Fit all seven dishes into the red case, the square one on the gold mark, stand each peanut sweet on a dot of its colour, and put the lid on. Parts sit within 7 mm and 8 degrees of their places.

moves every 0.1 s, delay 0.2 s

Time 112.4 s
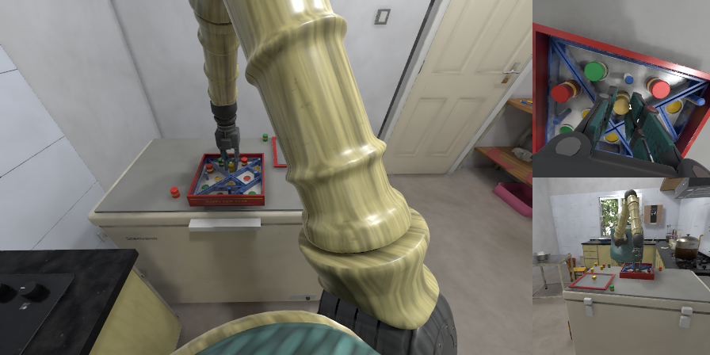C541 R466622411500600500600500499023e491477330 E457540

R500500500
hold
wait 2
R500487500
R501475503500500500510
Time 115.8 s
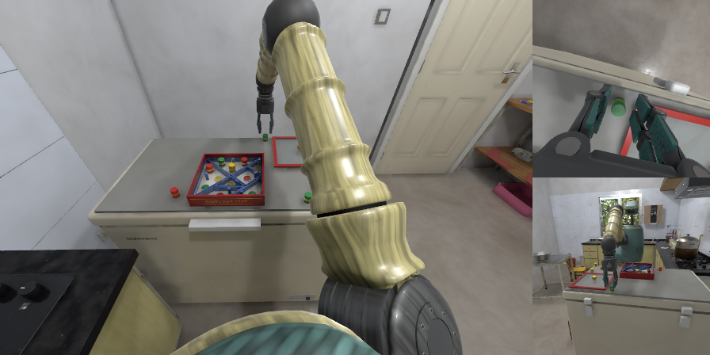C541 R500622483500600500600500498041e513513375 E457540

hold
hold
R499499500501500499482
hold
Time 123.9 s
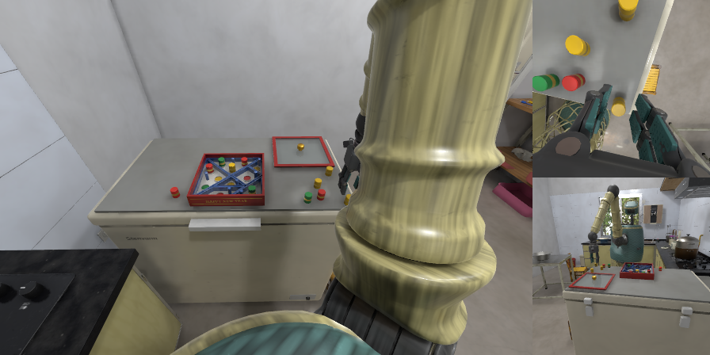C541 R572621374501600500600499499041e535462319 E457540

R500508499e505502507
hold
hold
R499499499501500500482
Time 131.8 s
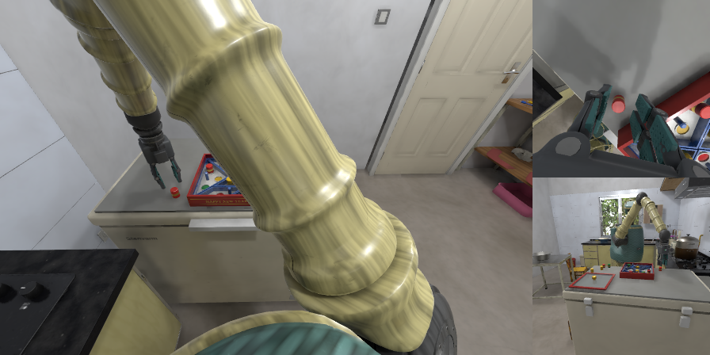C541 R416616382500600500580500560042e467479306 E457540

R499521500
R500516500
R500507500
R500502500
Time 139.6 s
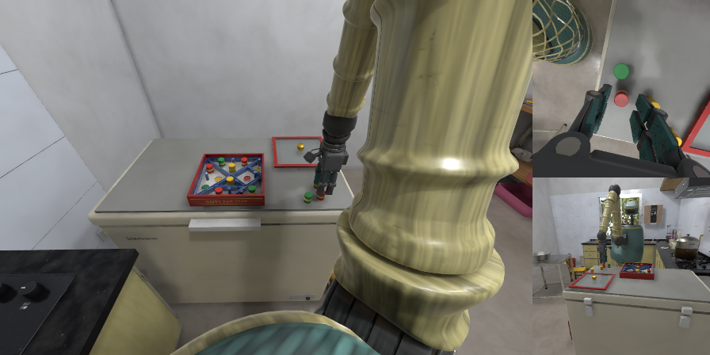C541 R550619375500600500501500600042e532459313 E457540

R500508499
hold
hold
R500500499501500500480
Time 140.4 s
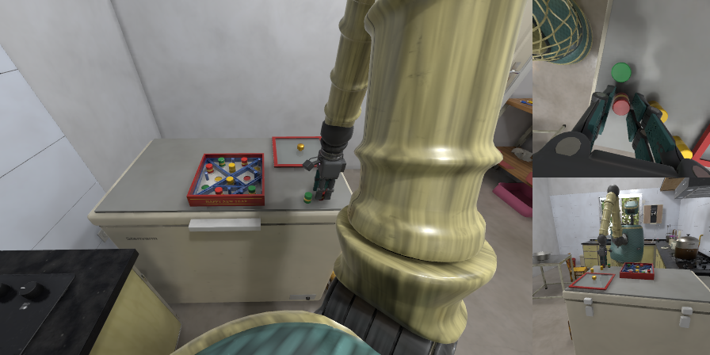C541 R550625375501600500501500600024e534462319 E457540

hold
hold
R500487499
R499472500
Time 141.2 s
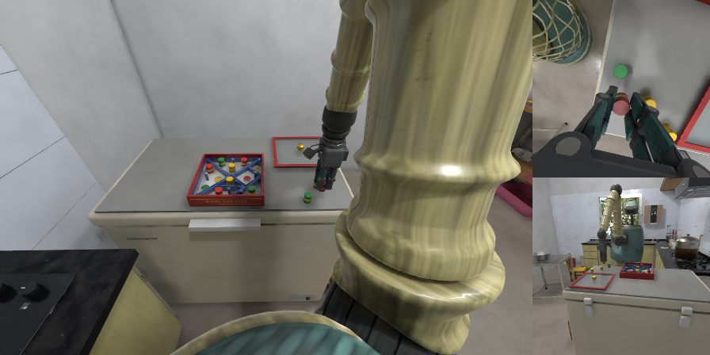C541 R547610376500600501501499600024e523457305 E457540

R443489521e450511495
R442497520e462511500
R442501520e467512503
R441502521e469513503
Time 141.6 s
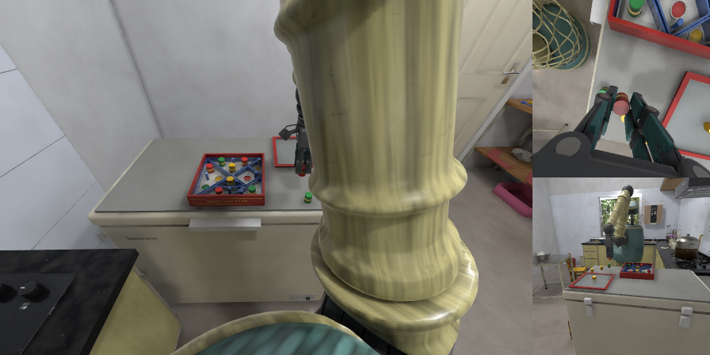C541 R525603384501600500501500600024e498462300 E457540

R440501521e471513504
R441502521e479510506
R446506519e482511510
R453511517e481513511
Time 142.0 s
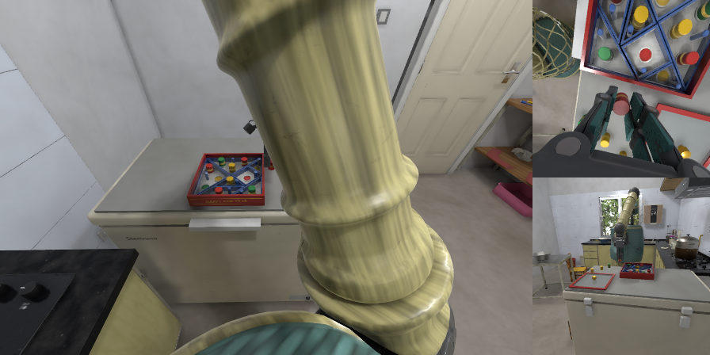C541 R499603393501600500501500600024e485468302 E457540

R465513512501500502500e486511511
R478513507
R490510504
R496507502
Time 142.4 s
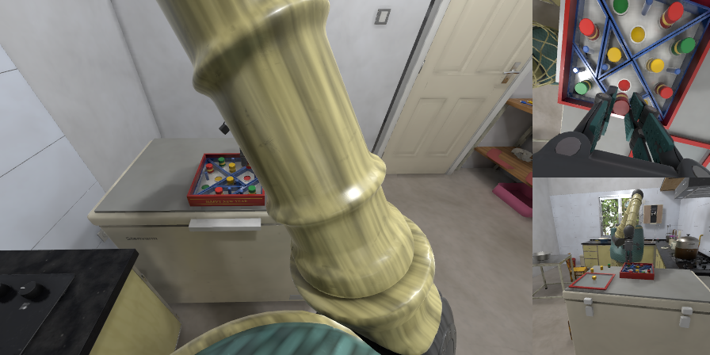C541 R483608398500600500501500600024e478473306 E457540

R498505500
R499503500
R500501500
hold
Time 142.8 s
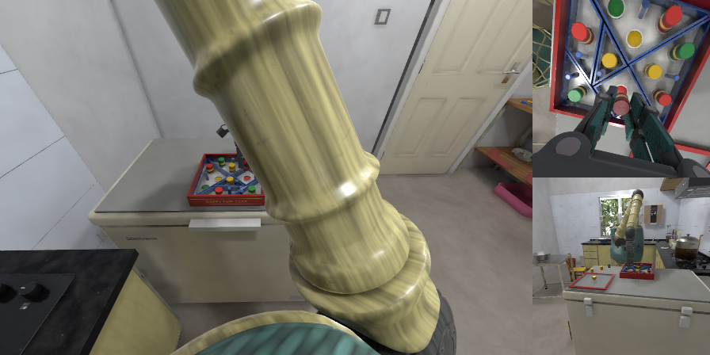C541 R482611399500600500501500600024e477474307 E457540

hold
hold
R501505499
R501511499
R501516500
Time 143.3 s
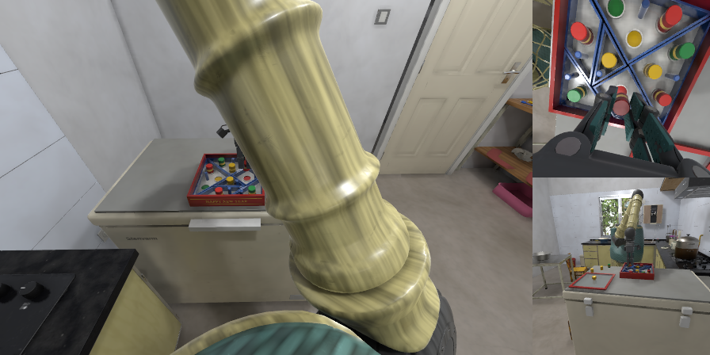C541 R482611399500600501501499600024e478474308 E457540

R500518500
R500516499e495508510
R500513500500500500500e495507508
R500509499e498504507
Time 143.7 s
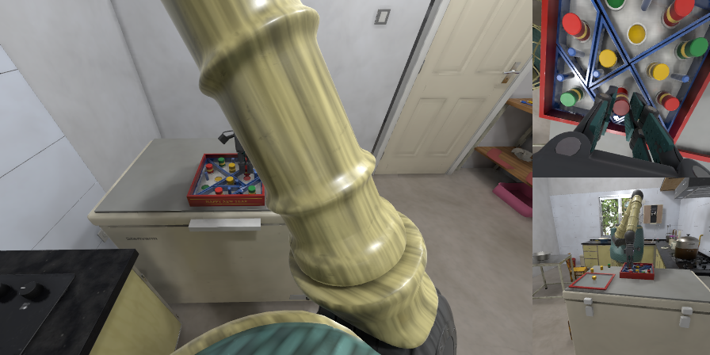C541 R483618399500600500501500600024e477476313 E457540

R500506499e500502504
Re500501502
R500502500500500500508
hold
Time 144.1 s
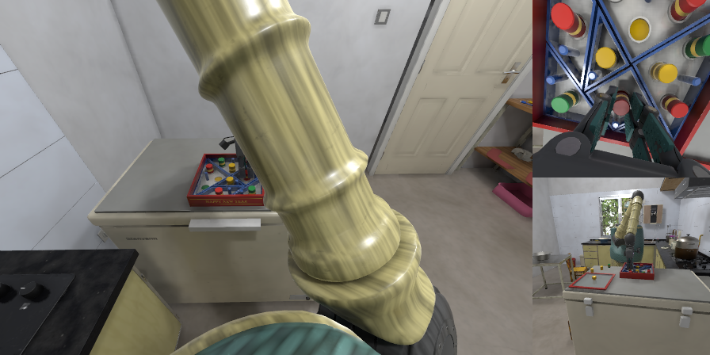C541 R482622399500600500501500600024e476477315 E457540

hold
hold
hold
hold
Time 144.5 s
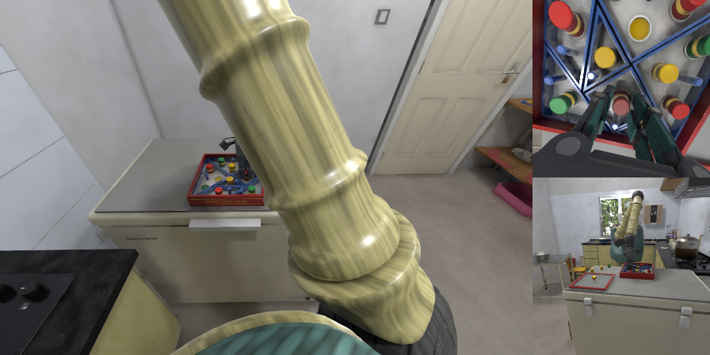C541 R483622399500600500501500600032e476477315 E457540

R500488499
R503475500500501500510
R518468502500503500500
R535470505500505500500
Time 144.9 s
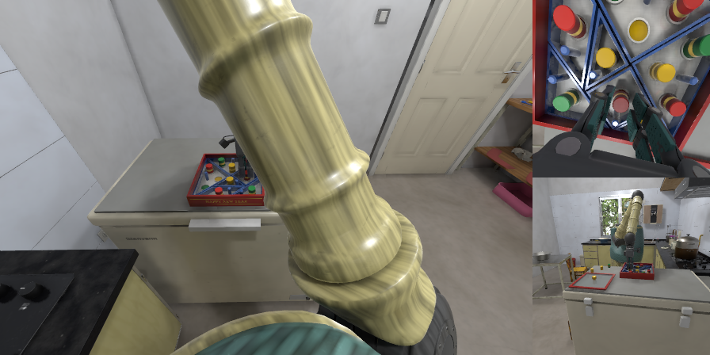C541 R483619399500600500501500600032e477477314 E457540

R548481508499508500500e518492502
R554493508499509499500e518496512
R556500509500509499500e522497517
R558501509500509500500e524498519
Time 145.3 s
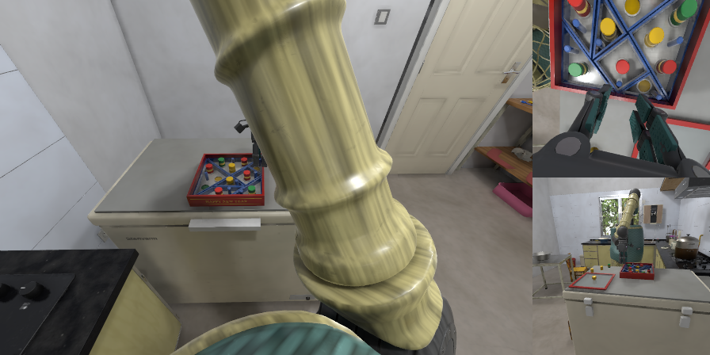C541 R499608401499600500511500599042e484471311 E457540

R559501508500509500500e524499520
R558501509500509499500e524499520
R557501509500509499500e524501520
R557501509500509499500e525502520
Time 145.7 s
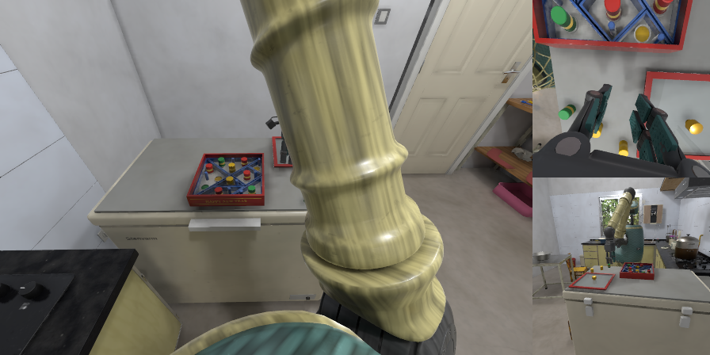C541 R528609406499600500526500597042e498470322 E457540

R555504508501509499500e525503521
R551507507501507499500e524505522
R539510506500504499500e521506519
R526512505
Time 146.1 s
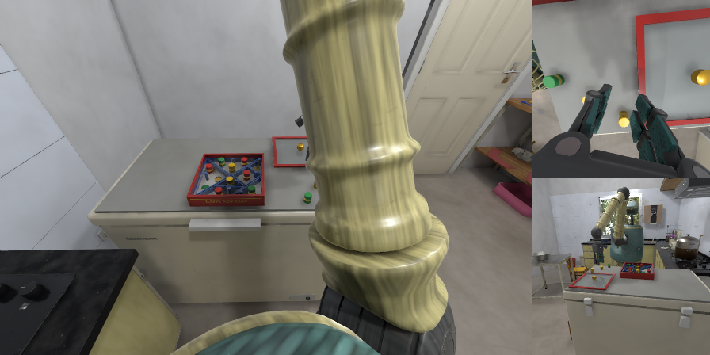C541 R552610410499600500538500593042e510471331 E457540

R514510502
R506507501
R502505500
R500503500
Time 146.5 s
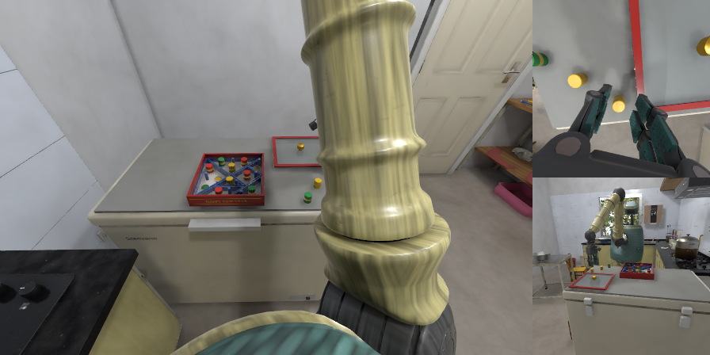C541 R560615411500600500539500592042e516473336 E457540

hold
hold
hold
hold
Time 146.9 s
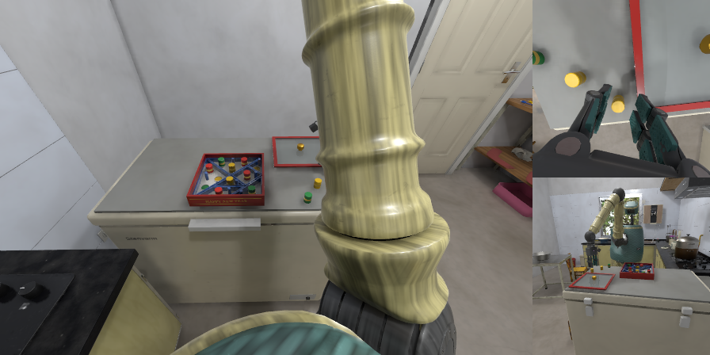C541 R560616411500600500539500592042e517473337 E457540

R500507499
R500514499
R500517499
R499516499
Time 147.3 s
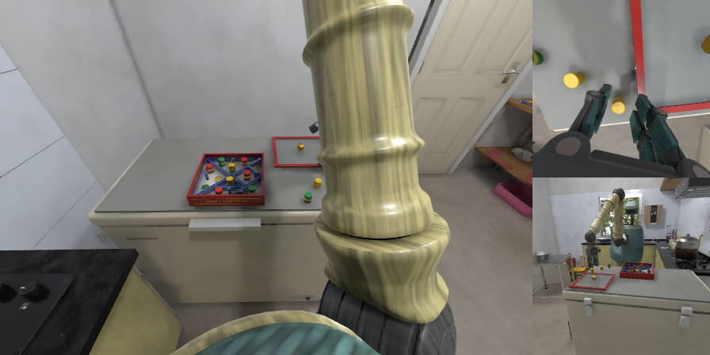C541 R560618411500600500539500592042e517474337 E457540

R499512499
R500508499
Re496503503
hold
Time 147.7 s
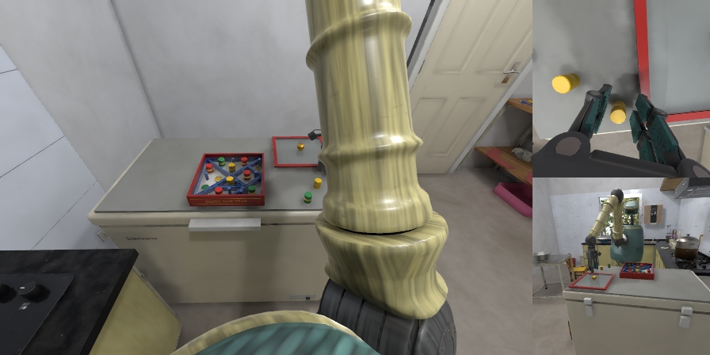C541 R560624411500600500539500592042e519476341 E457540

hold
R500499500500500499481
hold
hold
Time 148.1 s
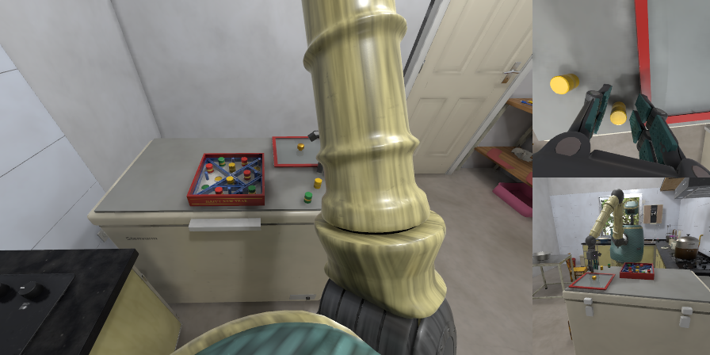C541 R560625411500600500539500592042e518477342 E457540

hold
hold
hold
R499487500
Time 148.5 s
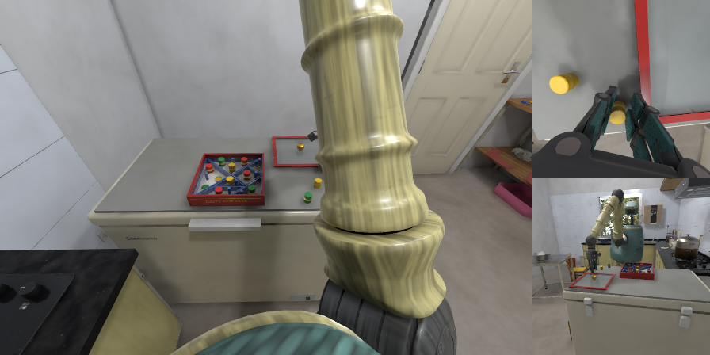C541 R560625411501600500539500592025e517477342 E457540

R498472499
R488459499500498500500
R475454499500493500500e481483468
R459463500500484500500e481485468
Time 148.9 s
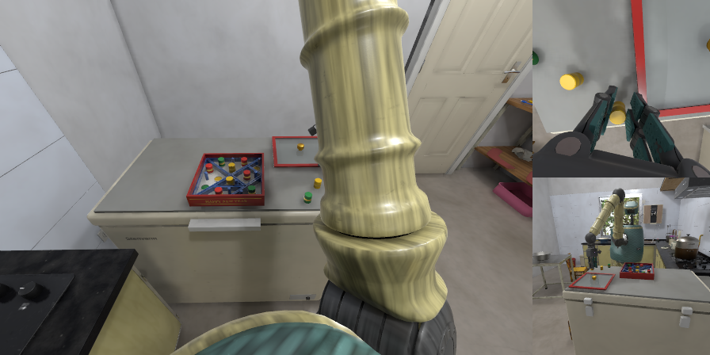C541 R558614411501600500538500592025e514473335 E457540

R448477501500476500500e485490473
R442490501500475500500e486494480
R439497501500477501500e486497486
R438499501500477501500
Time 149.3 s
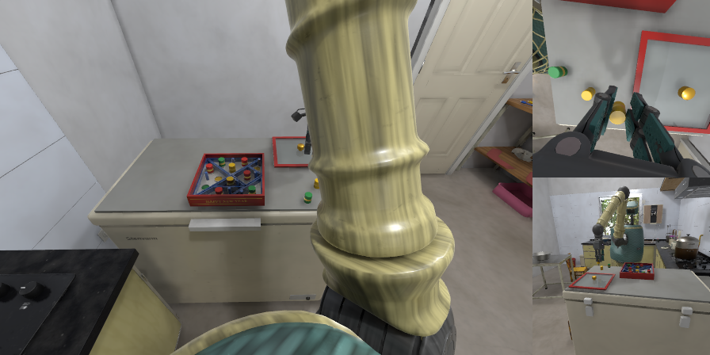C541 R540603411501600501513499599025e508468325 E457540

R439500500500476500500
R439501500500476500500
R440502500499476501500e489502498
R445506501500480501500e488505502
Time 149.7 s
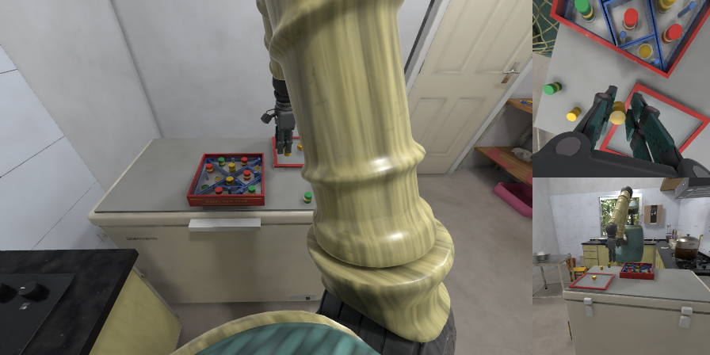C541 R510603411501600501473500596025e500468318 E457540

R452512501500485501500e489507505
R465514500500492501500e490508507
R479512501e492506507
R490509500500500501500e497504506
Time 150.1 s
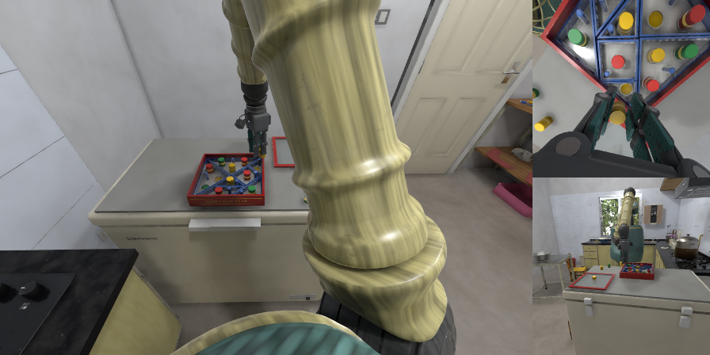C541 R489607411501600500451500587025e494471319 E457540

R496507499e500503505
R499505500e501501503
R500502500e501500502
Re501500501
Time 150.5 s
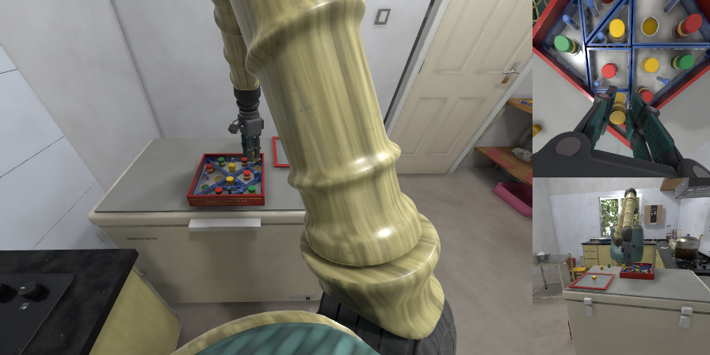C541 R486610411500600500451500587025e492472321 E457540

hold
R500500500
hold
R500501499
R500504499
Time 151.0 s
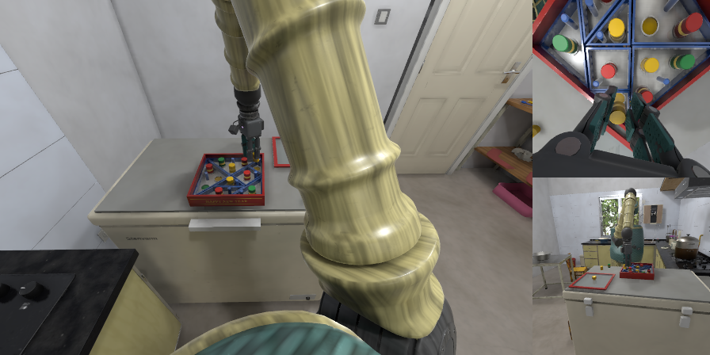C541 R487611412500600500451500587025e493472322 E457540

R501509499
R501515499
R500519499e495507510
R499517500
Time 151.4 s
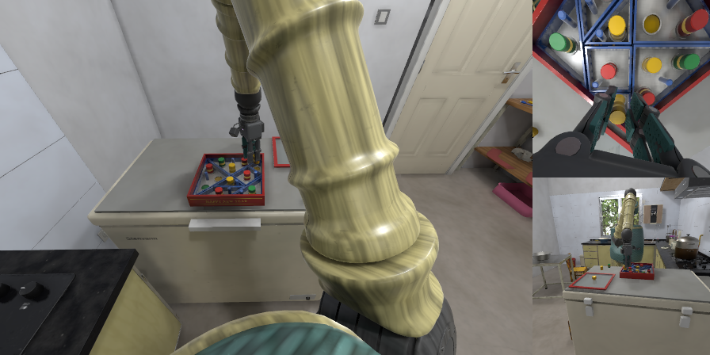C541 R487614411500600500451500587025e493473323 E457540

R499513500
R500508500
R500506500
hold
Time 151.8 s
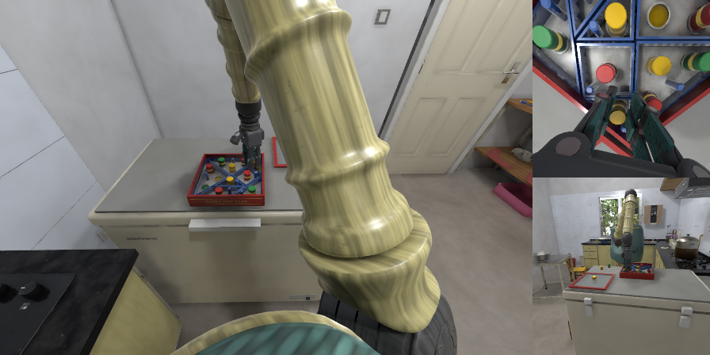C541 R487621411500600500451500587025e492476327 E457540

R500501499500500500507
hold
hold
hold
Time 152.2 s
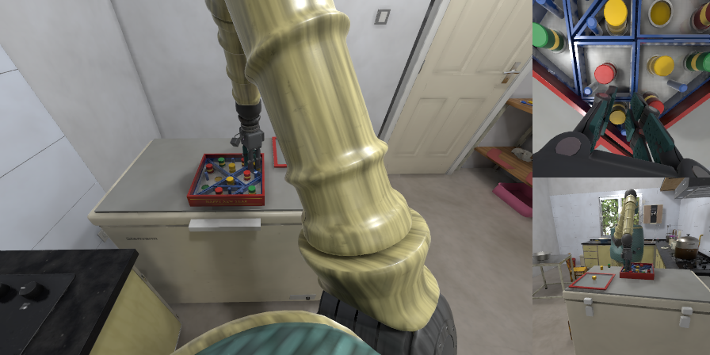C541 R487622411500600500451500587025e492476328 E457540

hold
hold
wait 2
R500488500
R503475499500501500510
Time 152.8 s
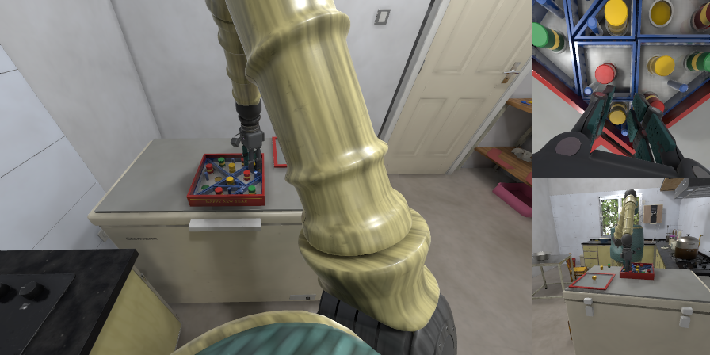C541 R487622411500600500451500587032e492476328 E457540

R517469493501506500500e506486478
R534472487500511500500e510484476
R546483484500515500500e514486482
R553494483500517500500e515490489
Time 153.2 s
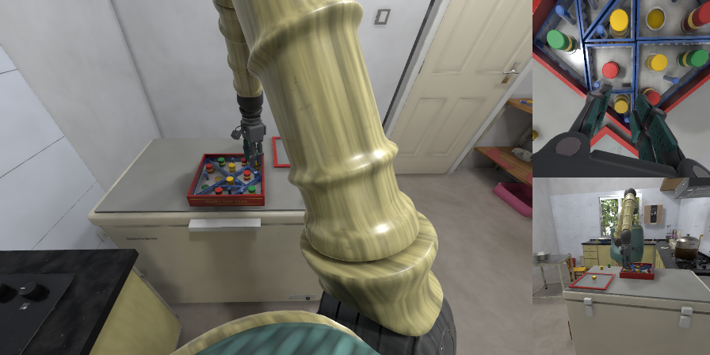C541 R490613410500600501455499589043e494472322 E457540

R555500482499518500500e515492494
R555501481499519500500e515493496
R555501481500518499500e514494497
R555502481500518499500e514495499
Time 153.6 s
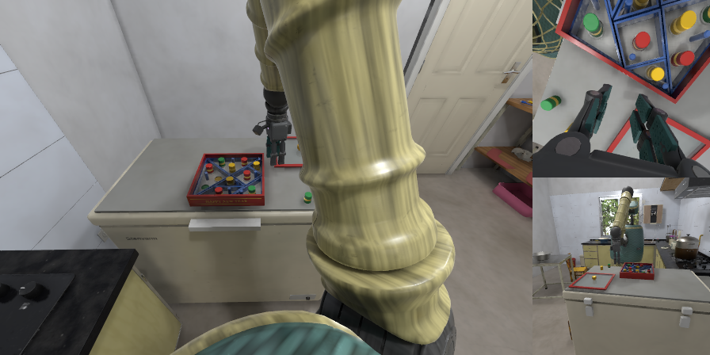C541 R512609403499600501478499598042e501467317 E457540

R553504482500518499500e515497502
R549507483499516499500e515499505
R537509487499509499500e514501508
R525511491e512501509
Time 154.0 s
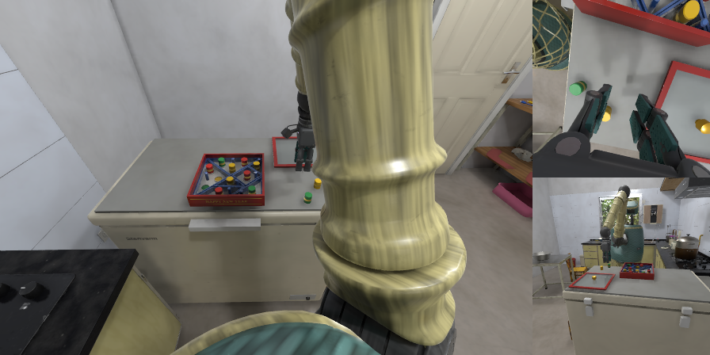C541 R536610395499600501506499600042e509464316 E457540

R514509495e508502509
R507507497e504502507
R503505499e501502505
R500504500e500502503
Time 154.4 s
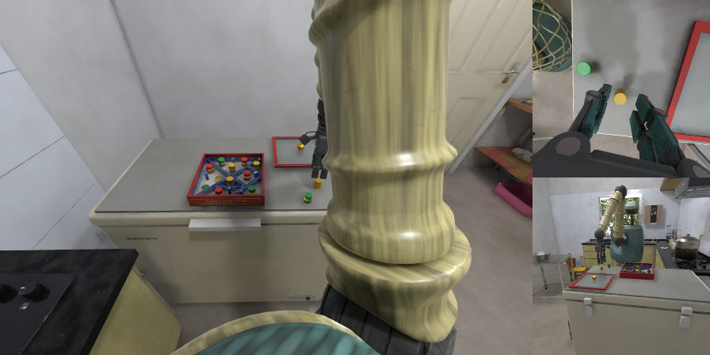C541 R549614390500600500514500599042e516464320 E457540

Re499501502
hold
hold
hold
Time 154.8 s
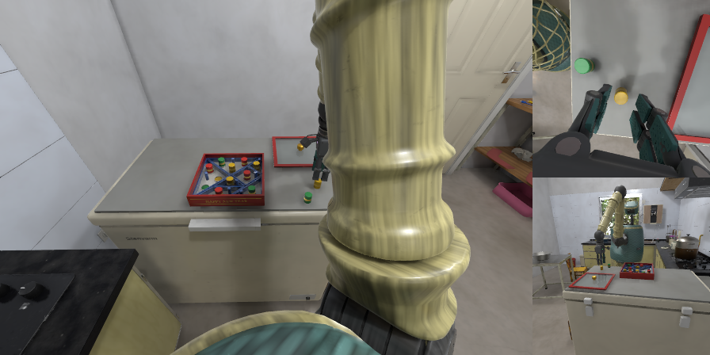C541 R549616390500600500514500599042e516465321 E457540

R500507500
R500514500
R500517500
R500516500
